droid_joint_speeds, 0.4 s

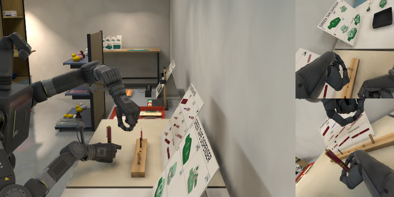R joints 51 42 -60 125 -160 35 -62, 471 26 50, 5 95 -29, 100 -6 -3, 2, tips 18 34 106, 19 58 107, 7 45 63, -10 43 56, -22 41 51. L joints 119 16 -94 86 91 -59 28, 549 -71 150, 1 0 -100, -69 72 0, 2, tips 18 -34 106, 18 -58 108, 6 -45 63, -10 -43 56, -22 -42 50. Torso joints 175. Base. Camera 672 -1421 582, -3 98 -22, 100 3 -1

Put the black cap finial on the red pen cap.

[0.00, 0.00, 0.00, 0.00, 0.00, 0.00, 0.00, 1.00, 0.000, 0.000, 0.000, 0.000, 0.000, 0.000, 0.000, 0.000, 0.000, 0.000, 0.000, 0.000, 0.000, 0.000, 0.000, 0.05, 0.54, 0.04, 0.70, 0.00, 0.00, 0.03, 1.00, 0.000, 0.000, 0.000, 0.000, 0.000, 0.000, 0.000, 0.000, 0.000, 0.000, 0.000, 0.000, 0.000, 0.000, 0.000, -0.001, 0.000, 0.000, 0.000]
